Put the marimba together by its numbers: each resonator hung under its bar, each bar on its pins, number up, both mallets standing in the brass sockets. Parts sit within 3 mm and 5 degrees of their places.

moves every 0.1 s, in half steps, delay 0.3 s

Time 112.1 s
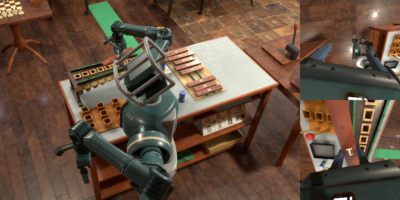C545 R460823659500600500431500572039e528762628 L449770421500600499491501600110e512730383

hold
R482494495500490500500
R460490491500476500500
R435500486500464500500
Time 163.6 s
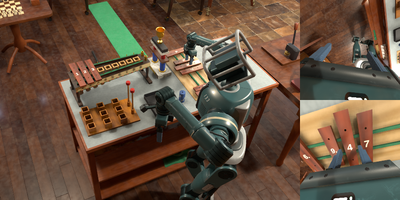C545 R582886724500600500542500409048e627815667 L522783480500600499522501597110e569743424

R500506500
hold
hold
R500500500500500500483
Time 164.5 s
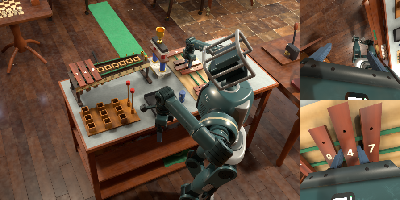C545 R582893724500600500543500410039e624818666 L521783480500600499522501597110e569743424

R500472500
R500440500500498500500
R501406498500482500500e525450512
R501384498500464500500e527450508
R499374497500456500500e519462505
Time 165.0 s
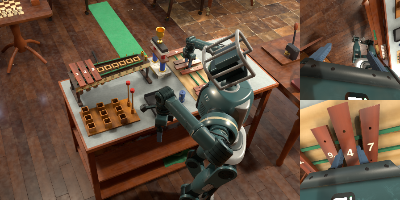C545 R582886725500600500543500410039e627814667 L521783480500600499522501597110e569743424

R499372497498454499500
R501372498499454497500
R499372497501454498500
R489376494500454500500
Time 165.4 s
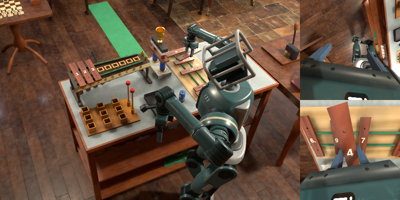C545 R581856725500600500572500430039e631805668 L521783480500600499522501597110e569743424

R478380491498456499500
R458388486498456499500
R439400479500456500500
R418416473500456500500
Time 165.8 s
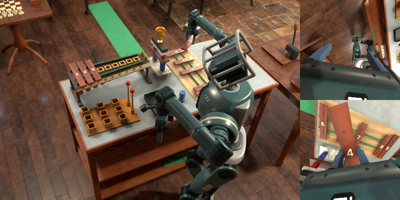C545 R579832723500600500589500455039e628797670 L522783480500600499522501597110e569743424

R405430468500456500500
R396442465500456500500e424424490
R390448462500454500500
R386452463499454502500
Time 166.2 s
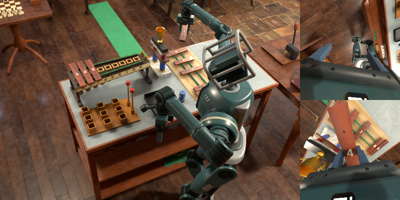C545 R561813718501600500599499488039e616777671 L522783480500600499522501597110e569743424

R388452464501456503500
R394458464502458501500
R403466467500460500500
R429486477499470502500
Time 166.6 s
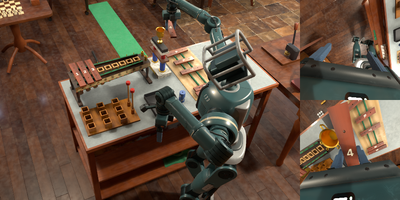C545 R537802710501600500597499523039e594764666 L521783480500600499522501597110e569743424

R460504487501484503500
R486506497502494501500
R498502499500498500500
hold
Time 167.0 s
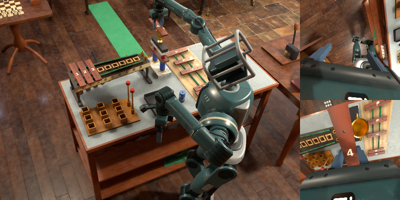C545 R520799705500600500590500544039e576762658 L521783480500600499522501597110e569743424

hold
hold
B503503500
B507509500
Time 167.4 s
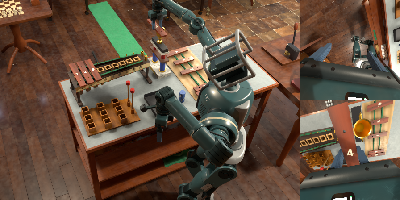C545 R520799705500600500589500545039e576762658 L521783480500600499522501597110e569743424

B512516500
B516521500
B520526500
B523529500
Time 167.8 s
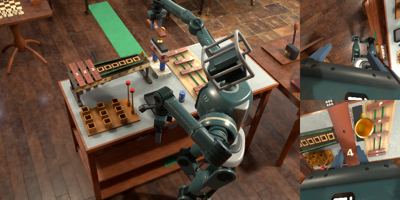C545 R517799702500600500589500545039e572762655 L518783477500600499522501597110e566743421

B525532500
B526533500
B526534500
B526533500
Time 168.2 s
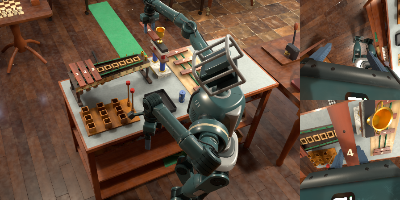C545 R504799692500600500589500545039e560762645 L505783467500600499522501597110e553743411

B524531500
B522528500
B518523500
B514518500
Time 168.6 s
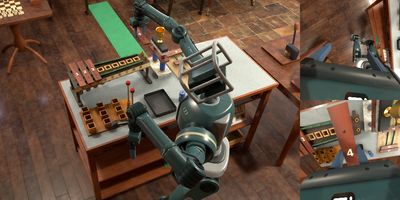C545 R489799680500600500589500545039e545762633 L491783455500600499522501597110e539743399

B510513500
B505507500
B504503500
B512505500
